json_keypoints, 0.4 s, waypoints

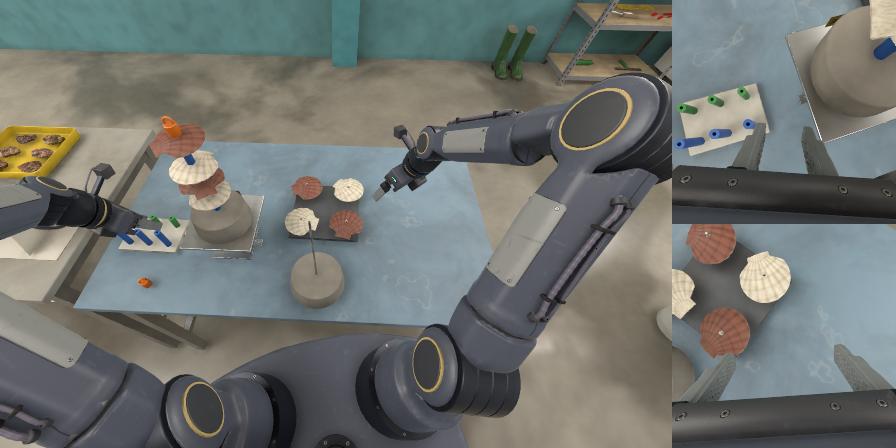R 530 -271 177, 34 17 -92, 43 -90 0, 110. L 522 368 189, 37 -28 -89, -59 -81 1, 40. Base. Camera 43 -13 770, 55 -11 -83, -19 -98 0
{"right": {"points": [488.6, -290.9, 288.4, 501.5, -212.0, 177.7, 557.9, -329.2, 177.2]}, "left": {"points": [478.3, 401.0, 296.1, 504.6, 343.7, 189.7, 539.9, 392.1, 189.2]}, "base": [0.0, 0.0, 0.000]}

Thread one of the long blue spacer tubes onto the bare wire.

{"right": {"points": [579.7, -256.5, 182.2, 581.9, -158.4, 87.3, 677.2, -246.7, 87.3]}, "left": {"points": [522.4, 502.8, 212.2, 528.2, 423.8, 117.2, 581.8, 450.7, 117.0]}, "base": [0.1, -0.1, 0.000]}
